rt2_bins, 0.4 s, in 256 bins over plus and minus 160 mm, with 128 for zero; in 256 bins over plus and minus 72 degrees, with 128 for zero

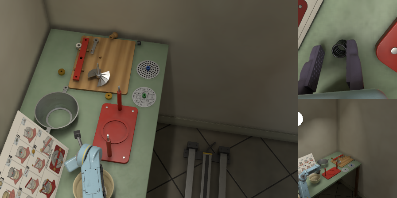R 613 -483 29, 34 -35 -87, -71 -70 1, 33. Base. Camera 318 143 1473, 4 -55 -84, -99 -14 4

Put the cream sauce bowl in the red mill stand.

0 109 134 157 128 126 127 137 128 128 128
